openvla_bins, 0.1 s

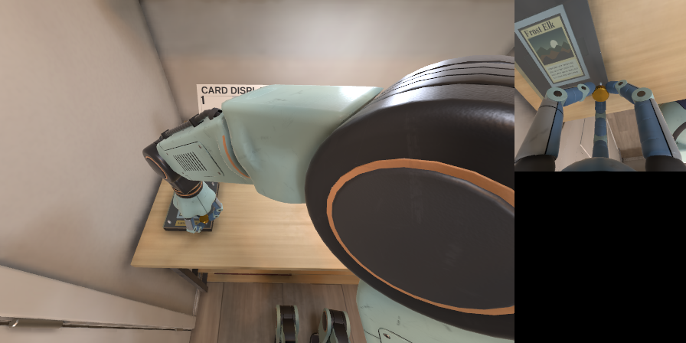R -145 127 555, 0 62 78, 69 57 -45, 20, tips 0 -17 147, 16 9 147, -15 9 146. Base. Camera 571, 0 -62 -79

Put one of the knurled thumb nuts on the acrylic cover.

128 129 129 128 128 128 9 128 128 128 128 128 128 128 128 128 128 128 128
